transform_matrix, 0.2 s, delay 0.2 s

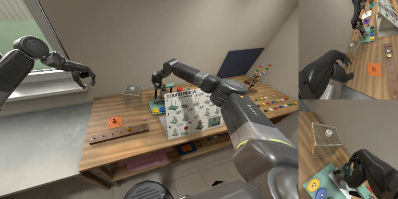R 666 -235 192, -1 0 -100, 94 34 -1, 4, tips 18 32 107, 19 58 108, 6 44 65, -10 42 58, -22 41 53. L 587 176 333, 0 0 -100, -58 82 0, 27, tips 15 -26 125, 24 -68 125, 6 -68 125, -10 -40 66, -21 -39 59. Base. Head -15 42. Camera 78 -22 633, 71 -19 -68, -26 -97 0
right matrix: -0.337 0.941 -0.006 0.666 0.941 0.337 -0.002 -0.235 0.000 -0.007 -1.000 0.192; gripper: 0.004; thumb: 0.018 0.032 0.107; index: 0.019 0.058 0.108; middle: 0.006 0.044 0.065; ring: -0.010 0.042 0.058; little: -0.022 0.041 0.053
left matrix: -0.817 -0.576 0.000 0.587 -0.576 0.817 -0.003 0.176 0.002 -0.002 -1.000 0.333; gripper: 0.027; thumb: 0.015 -0.026 0.125; index: 0.024 -0.068 0.125; middle: 0.006 -0.068 0.125; ring: -0.010 -0.040 0.066; little: -0.021 -0.039 0.059
base: 0.000 0.000 0.000
head: -0.261 0.734

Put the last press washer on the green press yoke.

right matrix: -0.337 0.941 -0.006 0.665 0.941 0.337 -0.003 -0.235 -0.001 -0.006 -1.000 0.188; gripper: 0.000; thumb: 0.018 0.036 0.105; index: 0.019 0.054 0.106; middle: 0.006 0.044 0.064; ring: -0.011 0.043 0.057; little: -0.021 0.041 0.054
left matrix: -0.817 -0.576 -0.001 0.588 -0.576 0.817 -0.003 0.176 0.002 -0.002 -1.000 0.333; index: 0.024 -0.067 0.125; little: -0.022 -0.039 0.059
